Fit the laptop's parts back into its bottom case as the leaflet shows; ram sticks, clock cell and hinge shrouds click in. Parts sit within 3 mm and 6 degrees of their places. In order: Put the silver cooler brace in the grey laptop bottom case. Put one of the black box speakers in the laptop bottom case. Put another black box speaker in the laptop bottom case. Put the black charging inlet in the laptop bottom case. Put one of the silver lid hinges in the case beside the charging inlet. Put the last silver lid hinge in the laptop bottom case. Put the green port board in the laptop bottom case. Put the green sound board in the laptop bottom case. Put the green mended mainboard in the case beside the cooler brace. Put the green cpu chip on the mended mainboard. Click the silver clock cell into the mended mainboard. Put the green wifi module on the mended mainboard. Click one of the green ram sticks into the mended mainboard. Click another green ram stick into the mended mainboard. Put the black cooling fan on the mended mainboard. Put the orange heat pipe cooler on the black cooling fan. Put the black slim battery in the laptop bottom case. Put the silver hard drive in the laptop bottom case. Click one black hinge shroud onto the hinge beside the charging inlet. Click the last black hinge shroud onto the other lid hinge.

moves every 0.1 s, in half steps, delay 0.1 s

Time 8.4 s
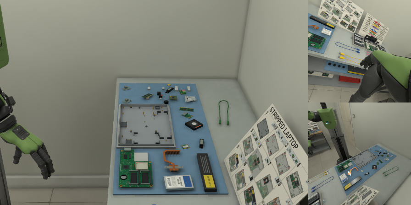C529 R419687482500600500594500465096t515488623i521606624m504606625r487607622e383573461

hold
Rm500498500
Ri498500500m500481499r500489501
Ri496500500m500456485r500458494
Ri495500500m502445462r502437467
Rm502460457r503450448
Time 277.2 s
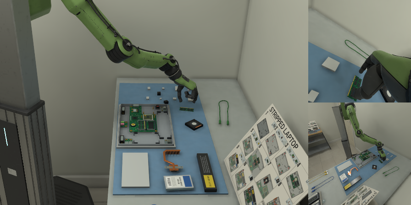C529 R549732667503600499599497487030t515516624i515578625m507543574r490540566e472653627

R502508494496500502500
R505518488494500506500
R502526490498500504500
R500528496504500502500
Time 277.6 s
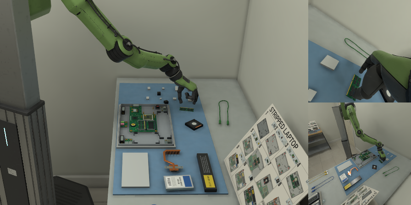C529 R550734666501600496599499487030t515516624i515578625m507543574r490540566e472653630

R498526498
R498518500504500500500
R500510500
R500502500
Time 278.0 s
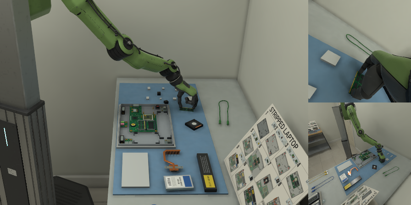C529 R550739666500600499599500487030t515516624i515578625m507543574r490540566e472653633

hold
Rt502500500
R500502496500500500500t502504500i501496500
Ri500495500
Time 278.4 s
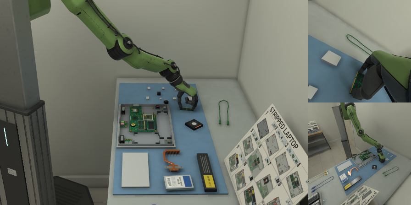C529 R550739666500600499599500487030t513516624i515578625m507543574r490540566e472653633

hold
Rt501500500i500495500
hold
Rt501504500i501497500m500500499r500500499
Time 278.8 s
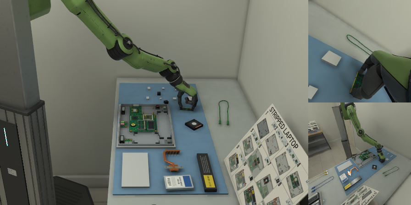C529 R550739666500600499599500487027t514516624i515575625m507543574r490540566e472653633

Rt501509499i501493499m500500497r500500497
hold
Rm500500497r500500497
R500498496498500500500m500500497r500500497
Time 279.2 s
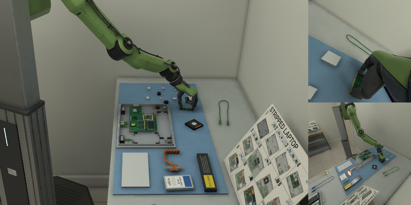C529 R550739666500600499599499487027t515517624i515574625m507543572r490540564e472653633

R500492498496502500500m500500497r500500497
R500480500496502500500
R500472502494500500500m500500497r500501497
R498468502492500500500
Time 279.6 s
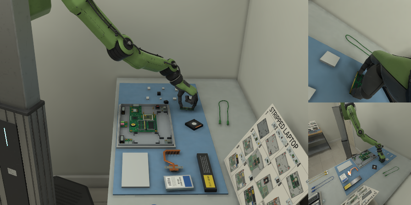C529 R550737666500600498599499486027t515517624i515574625m507543569r490540561e472653631

R500468502492500500500
R500480502m500501498r500501499
hold
hold
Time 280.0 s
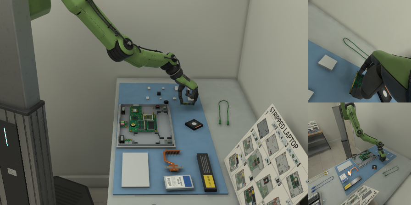C529 R550731666501600493599498486028t515517624i515574625m507544565r490542558e473653628

hold
hold
hold
R500500498500502500500 B496500496
B483500484
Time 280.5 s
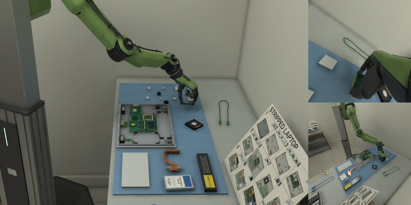C529 R550731665501600493599498486028t515517624i515574625m507544565r490542558e472653628

B468501466
R496496490 B458502448
B458503445
B467502456
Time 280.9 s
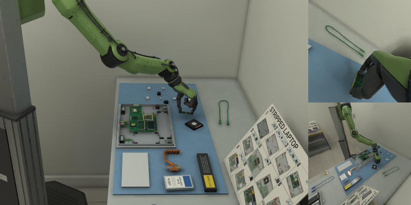C529 R545731633500600493597498476028t515517624i515574625m507544565r490542558e465653605

B483502474
R503502516
R505502514
hold
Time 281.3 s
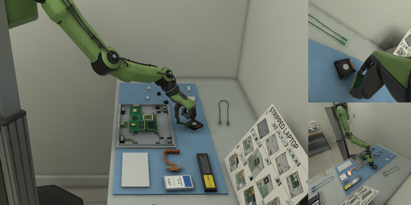C529 R544731622500600493596498472028t515517624i515574625m507544565r490542558e462653596

hold
hold
hold
hold
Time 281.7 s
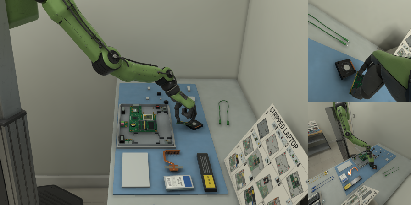C529 R543731622500600493596498472028t515517624i515574625m507544565r490542558e462653597

hold
hold
hold
R494496498502512500500 B500500500
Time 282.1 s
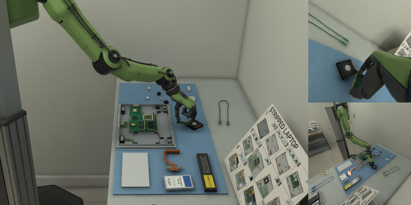C529 R544731622500600493596498472028t515517624i515574625m507544565r490542558e462653597

R488494495506524500500
R482492495508534498500
R478490491508542500500
R474488491506548500500
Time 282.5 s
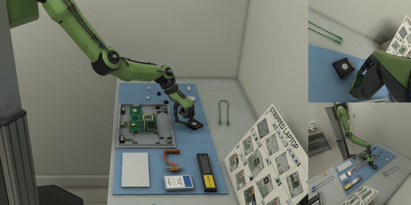C529 R541730622499600497589499454028t515517624i515574625m507544565r490542558e462653596

R470490495506548500500
R464492496504548500500
R460494498502548500500
R456498498502548498500
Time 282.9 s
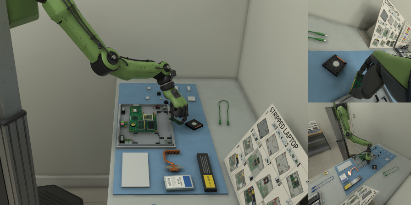C529 R534728620499600501567501426028t515517624i515574625m507544565r490542558e461654597

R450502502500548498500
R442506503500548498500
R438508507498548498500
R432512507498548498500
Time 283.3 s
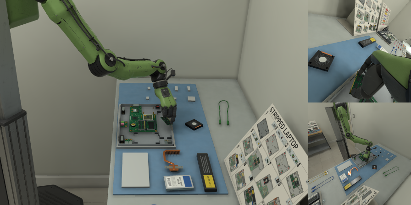C529 R521729621502600502533501406028t515517624i515574625m507544565r490542558e457657600

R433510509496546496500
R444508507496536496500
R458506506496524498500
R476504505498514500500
